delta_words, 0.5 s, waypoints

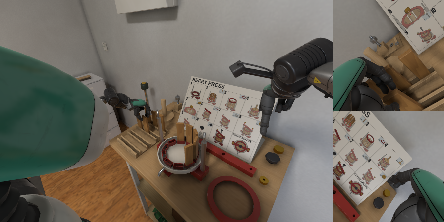R 259 287 360, 0 100 0, 48 0 88, 96, tips 15 -12 123, 23 106 124, 6 106 125, -10 40 66, -21 39 60. L -164 455 660, 8 99 12, -69 14 -71, 21, tips 15 -28 124, 23 -64 125, 6 -65 125, -10 -40 66, -21 -39 59. Base. Camera 580, -5 54 84, 100 10 0

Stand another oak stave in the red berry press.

R right 0t500500500i500500500m500500500r500500500l500500501 L down 3 close 14t500494500i500509500m500508500r500500499l500500500 B500500500
